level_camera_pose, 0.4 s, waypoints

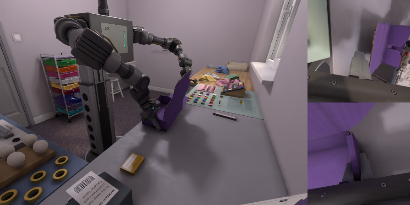R 36 415 660, 48 87 -9, -50 19 -84, 9. L 210 370 1022, -25 70 -67, -47 -70 -54, 0. Base. Camera 1197, 1 39 92, 100 -2 0
R509604415548587491450519416009 L552593506475570433453430446000 B500500500

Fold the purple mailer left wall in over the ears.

R509604416542588480449505414000 L545591491478570433452432445000
